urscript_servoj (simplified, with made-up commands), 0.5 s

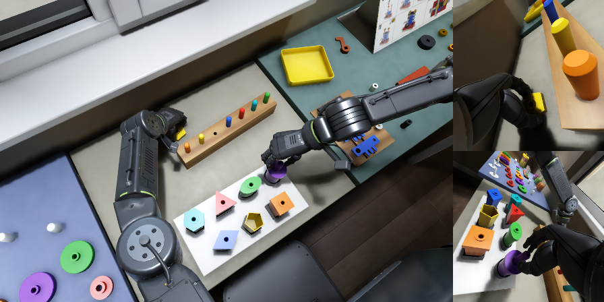R joints 99 54 -111 129 76 -39 20, 405 -85 894, -6 4 -100, 50 87 0, 27, tips 12 19 105, 20 59 105, 5 59 105, -8 34 55, -18 33 48. L joints 75 12 -97 36 119 -44 -51, 671 68 774, 0 0 -100, -51 86 0, 42, tips 13 -12 104, 20 -67 105, 5 -66 105, -9 -36 47, -18 -35 43. Torso joints 664. Base. Camera 300 172 1535, 29 -24 -93, -54 -84 5
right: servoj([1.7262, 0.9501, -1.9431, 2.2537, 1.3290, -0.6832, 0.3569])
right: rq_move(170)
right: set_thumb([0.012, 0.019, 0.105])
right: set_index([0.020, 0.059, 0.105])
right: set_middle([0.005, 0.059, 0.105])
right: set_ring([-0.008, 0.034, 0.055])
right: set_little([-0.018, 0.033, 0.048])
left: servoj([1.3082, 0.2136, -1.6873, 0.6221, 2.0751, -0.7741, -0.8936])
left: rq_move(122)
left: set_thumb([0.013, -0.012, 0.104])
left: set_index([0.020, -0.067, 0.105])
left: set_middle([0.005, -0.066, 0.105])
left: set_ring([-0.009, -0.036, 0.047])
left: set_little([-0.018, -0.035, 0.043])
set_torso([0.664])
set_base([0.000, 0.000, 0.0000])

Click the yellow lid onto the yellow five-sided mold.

right: servoj([1.7423, 0.9551, -1.9347, 2.2586, 1.3546, -0.6945, 0.3479])
right: rq_move(172)
right: set_thumb([0.012, 0.020, 0.105])
right: set_index([0.020, 0.058, 0.105])
right: set_middle([0.005, 0.058, 0.106])
right: set_little([-0.018, 0.033, 0.050])
left: servoj([1.4120, 0.2802, -1.7758, 0.7754, 2.1021, -0.7624, -0.7851])
left: rq_move(176)
left: set_thumb([0.015, -0.045, 0.095])
left: set_index([0.018, -0.049, 0.102])
left: set_middle([0.005, -0.050, 0.100])
